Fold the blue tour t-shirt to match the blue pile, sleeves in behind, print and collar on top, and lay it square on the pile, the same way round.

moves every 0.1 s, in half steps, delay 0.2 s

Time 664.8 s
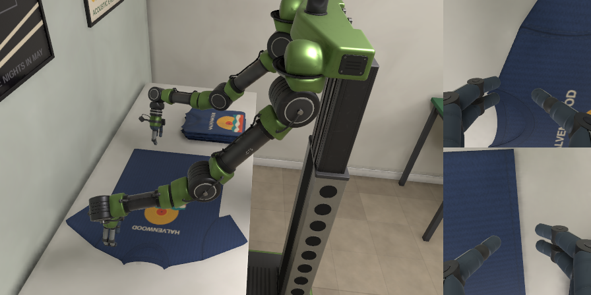C537 R434768626497599514512487598038t500474644i512529646m488529646e516690603 L418772471496600501509500600042t500529644i512470646m488470646e501690463

R498512498493540504500 L501506496502456500500
R498512498493542504500 L503508495502456500500
R498512500495542503500 L501506496502456500500
R500514500495542503500 L504508497502458500500
R500514500495542503500 L502508498502458500500
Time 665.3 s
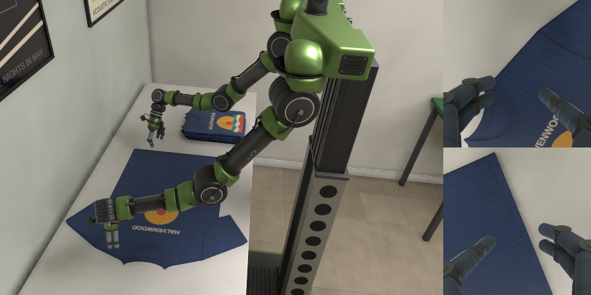C537 R433771627498600509541493591055t500463645i512535647m488535647e518692603 L418774470497600501477499597055t500536645i512464646m488464646e506694463

R498514500495542503500 L504510497502458498500
R498514500495542503500 L502510498500456498500
R500516500496542503500 L502512498500456500500
R500516500496542503500 L502514498500456500500
R500518500496542503500 L502514498500456500500
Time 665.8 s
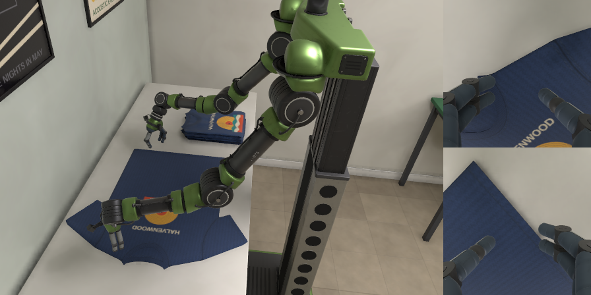C537 R432775627498600506567497574055t500463645i512535647m488535647e521694602 L418776470498600501447498585055t500536645i512464646m488464646e511698464

R500518500496542501500 L502516498500456500500
R500520498496544501500 L502516498500458500500
R498520500496544501500 L502516498502458500500
R500520500496544501500 L502518498502458500500
R500520500496542501500 L502518498500458498500
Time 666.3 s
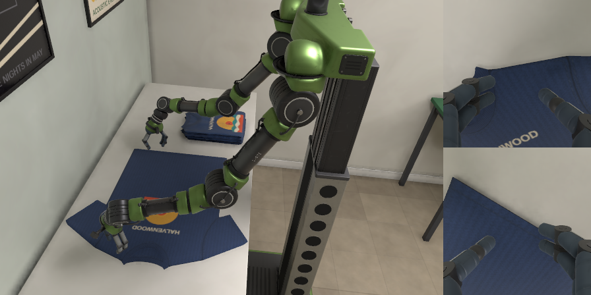C537 R432779627499600503587499549055t500463645i512535647m488535647e523696601 L417779469498600500423499564055t500536645i512464646m488464646e515700465

R500522498498542500500 L502520498500458498500
R500522498498540500500 L502518500500460500500
R500520500498538500500 L502516500500462500500
R502514500498530500500 L502512500500470500500
R502510500500522500500 L502508500500478500500
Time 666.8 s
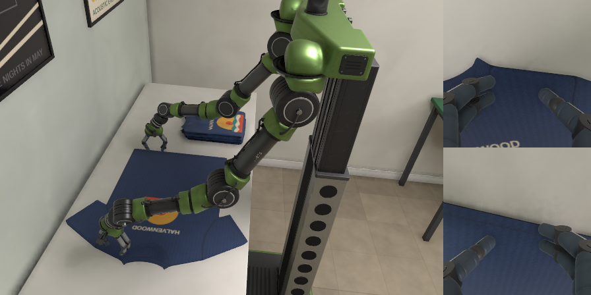C537 R431784627500600501598500521055t500463645i512535647m488535647e524697599 L417784469500600501407499538055t500536645i512464646m488464646e516701467

R502504500500514500500 L502504500
L502502500
hold
hold
hold
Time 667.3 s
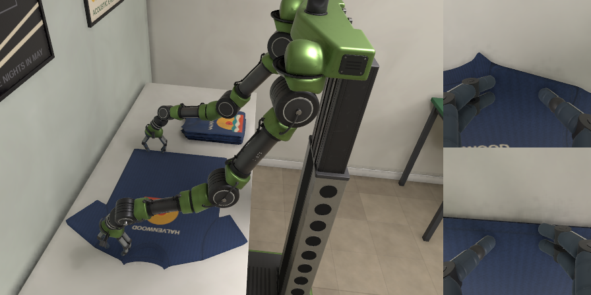C537 R431786627500600500600500507055t500463645i512535647m488535647e524697599 L418786469500600501403500526055t500536645i512464646m488464646e517701468

hold
hold
L504496499
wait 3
R504500497
R503502495 L500502502
R505504493 L498506502498498498500
R504504491500498500500 L495508505
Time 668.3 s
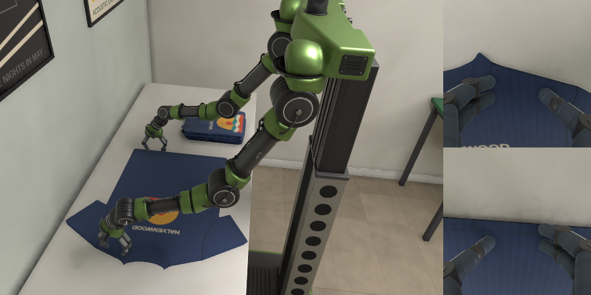C537 R431786627500600500600500507055t500463645i512535647m488535647e524697599 L418785469500600501404499526055t500536645i512464646m488464646e517701468

R504506489 L497508505
R504508489 L499508504
R502510491 L502510502
R503510495 L502510500
R502510498 L502510500
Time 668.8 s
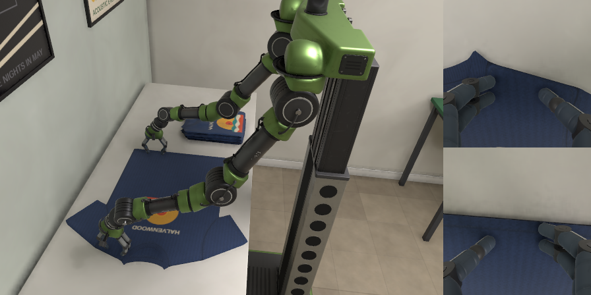C537 R431787625500600500600500508055t500463645i512535647m488535647e524697598 L417787470500600500403501525055t500536645i512464646m488464646e515700468

R504498499 L502496500
Lt500501500
Ri500501500m500501500
R502498500
hold
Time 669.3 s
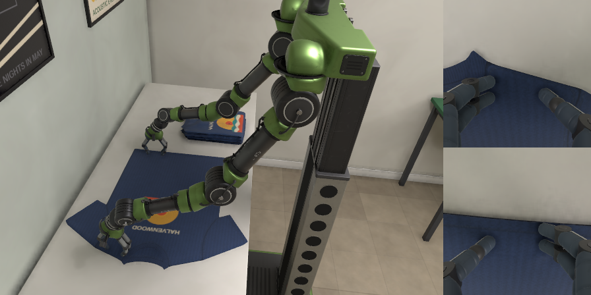C537 R432788625500600500600500508055t500463645i512535646m488535647e523697598 L417788470500600500403500525055t500537645i512464646m488464646e514700468

hold
R502492500 L500492500500502502500
R498488500500502500500 L496488503
R488490502 L489490504
R480494502 L483494507
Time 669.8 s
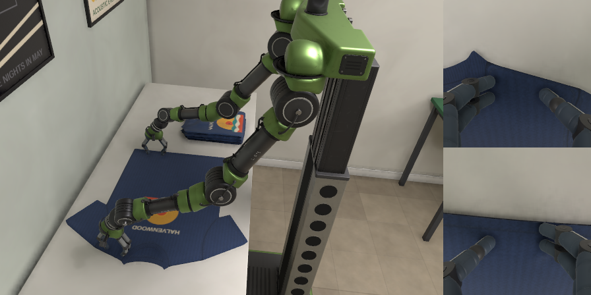C537 R431788625500600500600500508056t500463645i512536646m488536647e524697598 L417788470500600500403500526056t500537645i512464646m488464646e514700468

R482502502 L483502507
R490506500 L489506504
R498506498
L500502500
L504500499
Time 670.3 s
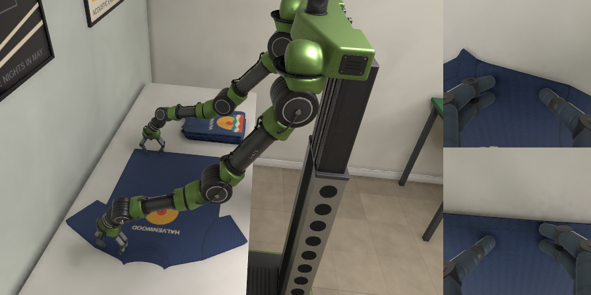C537 R428787625500600500600500507056t500463645i512536646m488536647e519694599 L414787471500600500404500526056t500537645i512464646m488464646e511698468

Ri500499500m500499500
R502500500
hold
hold
hold
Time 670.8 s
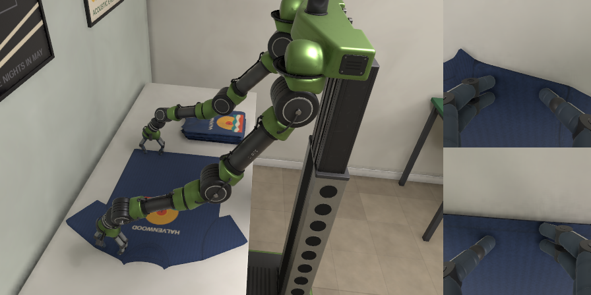C537 R428788625500600500600500507056t500463645i512536646m488536646e519694599 L413788471500600500404500526056t500537645i512464646m488464646e510697468

L502500500
R504502499 L502502500
L502506500
L502506500
R502504500 L504508499
Ri500499501 L504506499
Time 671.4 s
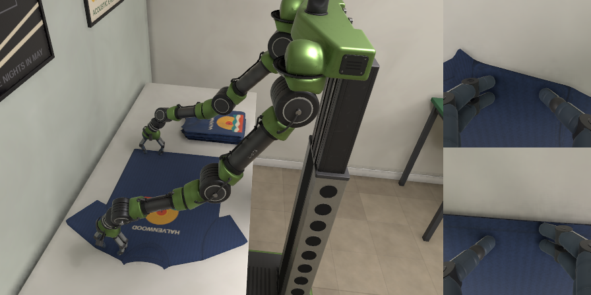C537 R428788625500600500600500507056t500463645i512536646m488536646e518693599 L413788471500600500403500526056t500537645i512464646m488464646e510697468

Li500500501m500501501
Li500500501
L502504500
hold
Rm500500501
Lt500499500
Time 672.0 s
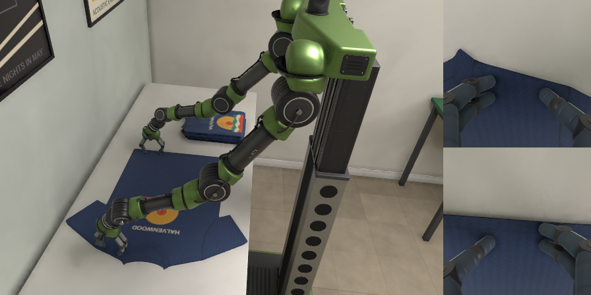C537 R428788625500600500600500507056t500463645i512536647m488536646e518693600 L413788471500600500403500526056t500537645i512464647m488464646e509697468

hold
Ri500499500m500499500
Rt500504500i500495500m500495500 Lt500496500i500504500m500504500
Rt500505500 Lt500495500i500505500m500505500
Rt500505500i500495500m500495500 Lt500495500i500505500
Rt500505500i500495500m500495500 Lt500495500i500505500m500505500
R504502497t500505500i500495500m500495500 Lt500495500i500505500m500505500
Rt500505500i500495500m500495500 L504504499t500495500i500505500m500505500
R504504497t500505500i500495500m500495500 Lt500495500i500505500m500505500
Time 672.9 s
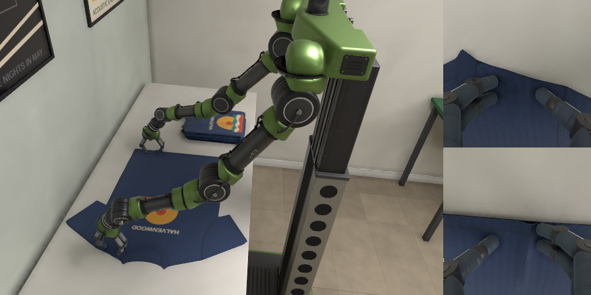C537 R428788625501600500600499507047t500468645i512532647m488532647e517693600 L413788471500600500404500526047t500532645i512468647m488468646e509697468

Rt500505500i500495500m500495500 Lt500495500i500505500m500505500
Rt500505500i500495500m500495500 Lt500495500i500505500
Rt500505500i500495500m500495500 Lt500495500i500505500m500504500
Rt500505500i500495500m500495500 Lt500495500i500505500m500504500
Rt500505500i500495500m500495500 Lt500495500i500505500m500504500
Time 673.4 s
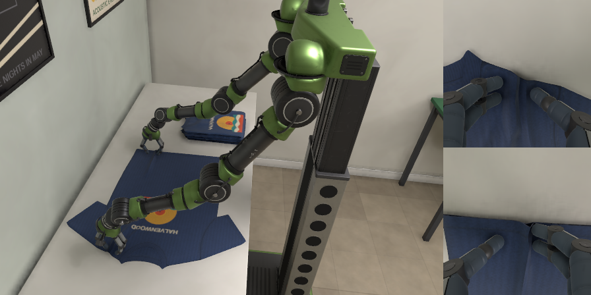C537 R428788625500600500600500507034t500475645i512526647m488526647e518693600 L413788471500600500404500526034t500525645i512474647m488473646e509697468

R504502499t500505500i500495500m500495500 Lt500495500i500505500m500504500
Rt500505500i500496500m500495500 L504506499t500495500i500505500m500504500
R504504499t500505500i500496500m500495500 Lt500495500i500505500m500504500
Rt500505500i500496500m500495500 Lt500495500i500505500
Rt500505500i500496500m500495500 L504504499t500495500i500505500m500503501
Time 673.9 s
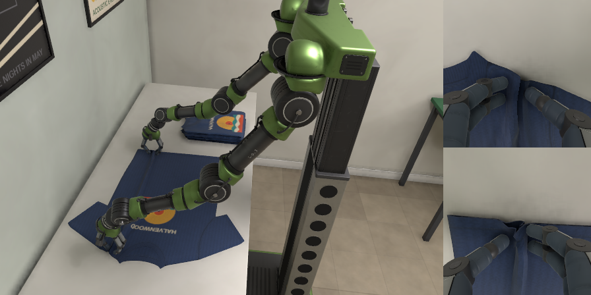C537 R428788625500600500600500507021t500482646i512519646m488520646e518693599 L413788471499600500404500526021t500518645i512481646m488479646e509697468

Rt500505500i500496500m500495500 Lt500495500i500504500m500503501
Rt500505500i500496500m500496500 L504506499t500495500i500505500m500504500
Rt500505500i500496501m500496500 Lt500495500i500505500m500505500
Rt500505500m500496500 Lt500495500i500505500
Rt500505500i500496500m500496500 Lt500495500i500505500m500504500
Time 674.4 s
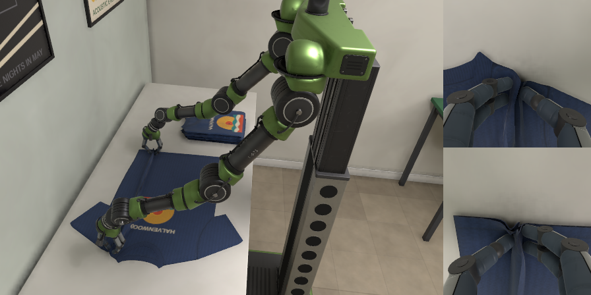C537 R428788625500600500600500507007t500489645i512514646m488513646e518693600 L413788471499600500404500526009t500511645i512487647m488484646e509697468

Rt500505500i500495500m500495500 L504504499t500499500i500505500m500505500
R504504499t500501500i500495500m500495500 Li500506500
R504504499500500500500i500494500m500494500 L504506499t500500499i500501499m500506499
Rt500503499i500498499m500498499 Lm500506499
Rt500515493i500490495m500490495 Li500500499m500506499
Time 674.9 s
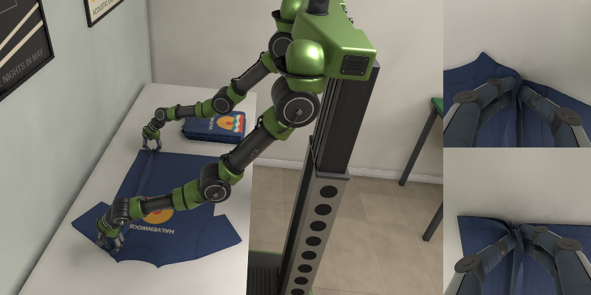C537 R428788625500600500600500507001t500492647i512510647m488510648e518693600 L413788471499600500404500526004t500510646i512490648m488488647e509697468

Rt500526485i500481490m500481490 Lt500498499i500502499m500501499
R504502499t500533478i500475486m500475486 Lt500487494i500511496m500509496
R504502499t500532479i500475487 Lt500477487i500519491m500518491
Lt500470481i500525487m500524488
R504504499m500475487
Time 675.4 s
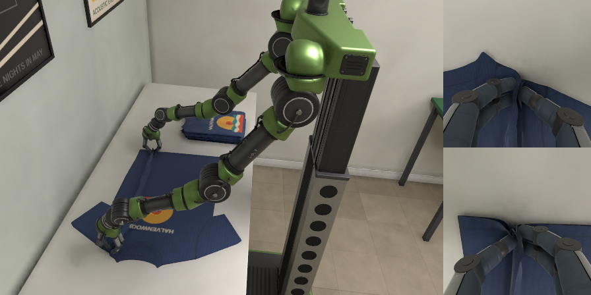C537 R428788625500600500600500507000t500493646i512510647m488510647e518693599 L413788471500600500404500526002t500509645i512490646m488489646e509697468

hold
hold
L504506499
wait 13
L504504499
hold
hold
L504506499
hold
hold
hold
R504488499 L504490499
R504470501 L504472499502500500500
R504446501 L502446498
R504428501 L501426496
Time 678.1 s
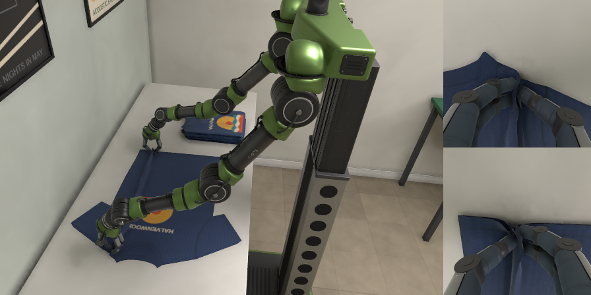C537 R428787625500600500600500507000t500493646i512510647m488509647e519694599 L413788471500600500404500526001t500508644i512491646m488490646e510697468

R504416501 L503414495
R504414499 L503412495
R502414500500498502500 L501412496500500502500
R500414498501498504500 L499414496501500504500
R500414498501500506500 L499412496501500506500
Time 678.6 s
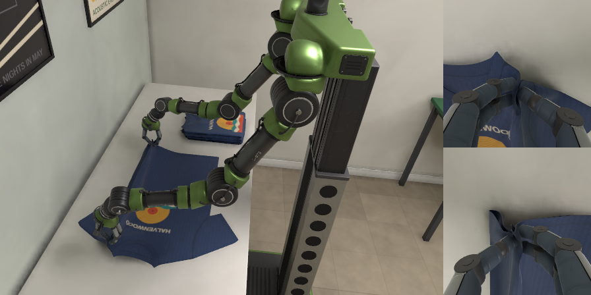C537 R428772625500600500600500507000t500493646i512510647m488509647e525698597 L413772470499600501404499526001t500508645i512491646m488490646e516701468

R502412498502500508500 L501412496499500506500
R502412498502500510500 L503412495500500508500
R501414496500500510500 L501412496500500510500
R499412496500500512500 L501412494502500512500
R499414496500500512500 L499414494503500514500
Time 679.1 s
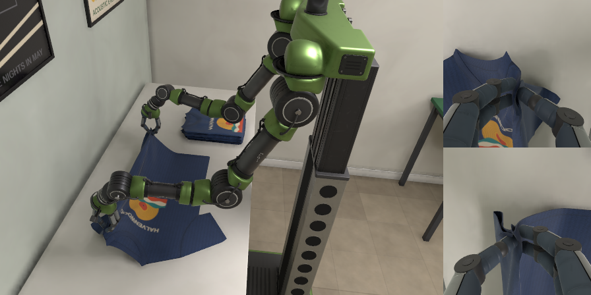C537 R428754625494600501600506508000t500493646i512510647m488509647e530701595 L413754470494600501404494526001t500508645i512491646m488490646e519703468

R501414494501500514500 L499414494501500516500
R501414494501500516500 L499416494501500516500
R500416492502500518500 L501418494501500516500
R501422494501500516500 L501426496501500516500
R501438494503500514500 L501440496503500514500
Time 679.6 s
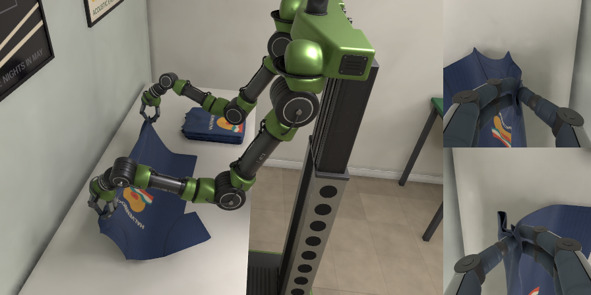C537 R427736624484599502598516508000t500493646i512509646m488509647e532703594 L412736469484599502405484526001t500508645i512491646m488490646e522704468

R501456496502500510500 L502456498502500510500
R502474498 L502474498501500506500
Li500524488
hold
R502498500
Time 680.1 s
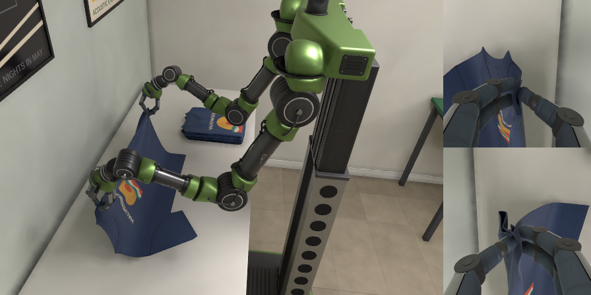C537 R427725623476597503597524508000t500493646i512509646m488509647e534703594 L412726468476597503406476526001t500508645i512491646m488490646e523704467

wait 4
R498484498500500502500 L498484498500500502500
R492468500499500504500 L491468498501500504500
R484446499499500506500 L485446497499500506500
R479434498500500508500 L479434498500500508500
R475424497502500510500 L475424497500500510500
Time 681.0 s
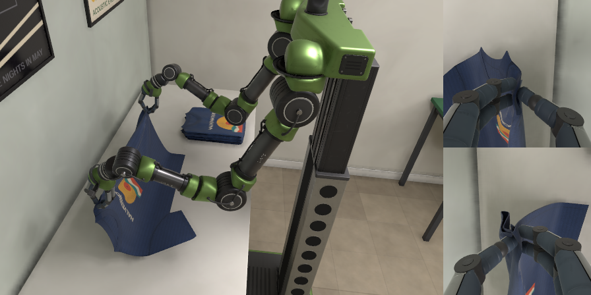C537 R426722623475597502596525508000t500493646i512509646m488509647e533703594 L411723468475597503407475526001t500508645i512491646m488490646e523704467

R473422497502500510500 L473422497502502510500
R471422498500500510500 L471420496502500510500
R469422496500500510500 L469422496500500510500
R465424497500500510500 L467422496500500510500
R465424497502500510500 L465424497500500510500
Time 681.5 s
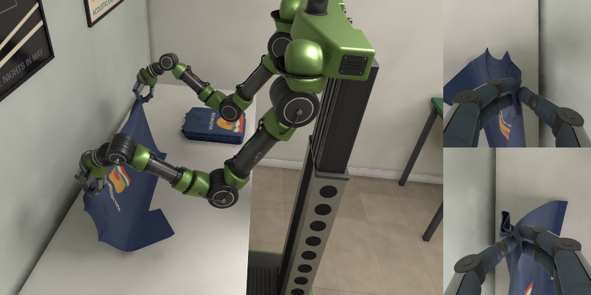C537 R419707622468595503595531508000t500493646i512509646m488509647e527700596 L404707467468595503409468526001t500509645i512491646m488490646e516701466

R463426497500500512500 L465424497500500510500
R463426497500500512500 L463426497500500512500
R461428498500500512500 L461426498502500512500
R460426496502500512500 L460428496502500512500
R458428496502500512500 L458428496502500512500
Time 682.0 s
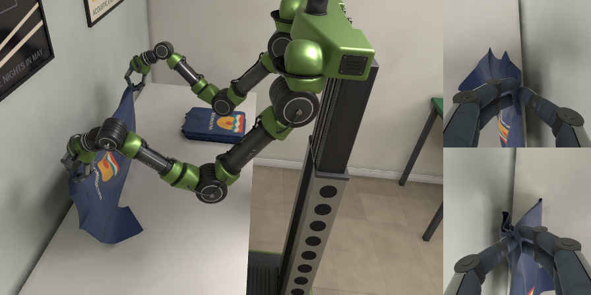C537 R411691622461592503592539508000t500493646i512509646m488509647e519694598 L396691467461592503411462526001t500509645i512491646m488490646e507695466

R456430496502500512500 L456430495500500512500
R455432497500500512500 L454432495500500512500
R453434497500500512500 L452432495500500512500
R450434496500500512500 L450434496500500512500
R448436496500500512500 L448436496500500512500
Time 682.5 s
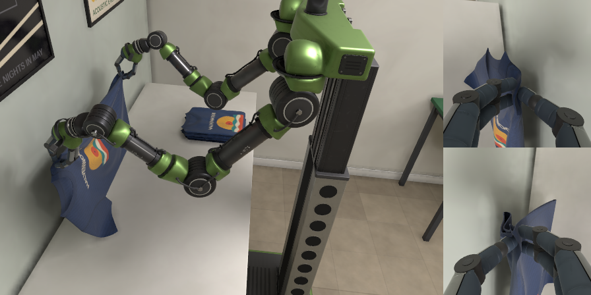C537 R401677621454589504588546509000t500493646i512509646m488509647e510687599 L386677466454589504415454525001t500509645i512491646m488491646e498687465

R446438496502500512500 L446438496503500514500
R446440496502500512500 L446440496503500514500
R448442496502500512500 L448444496500500512500
R450448496500500512500 L452448495500500512500
R461458498500500510500 L461460498
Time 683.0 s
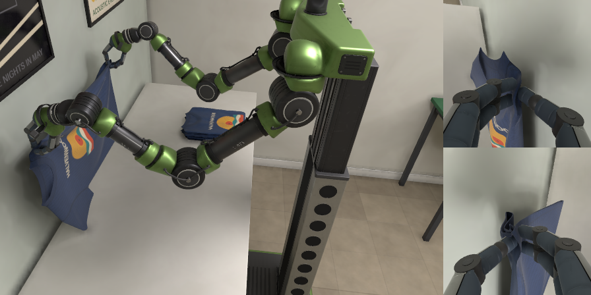C537 R389664621447585505585553509000t500493646i512509646m488509647e502678600 L374664466447584505419447525001t500509645i512491646m488491646e489678464

R473470497500502508500 L473470497502500508500
R487482498 L485482499
hold
R502494500500500502500
L504496499
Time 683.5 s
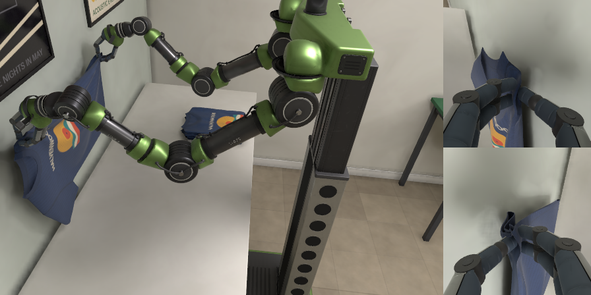C537 R381657620442581505582557509000t500493646i512509646m488509646e497672600 L366657465442581506422443524001t500509645i512491646m488491646e484672463

hold
R502498502
hold
hold
hold
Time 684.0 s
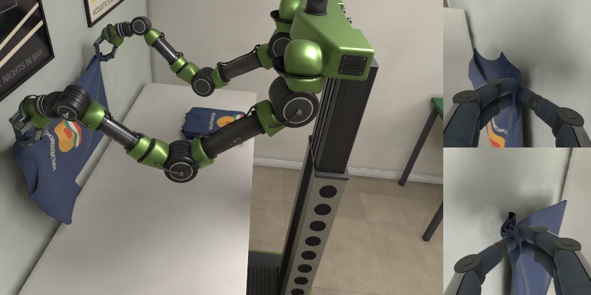C537 R381657620442581505581558509000t500493646i512509646m488509646e497672600 L366657465442581506422443524001t500509645i512491646m488491646e484671463

hold
hold
hold
hold
hold
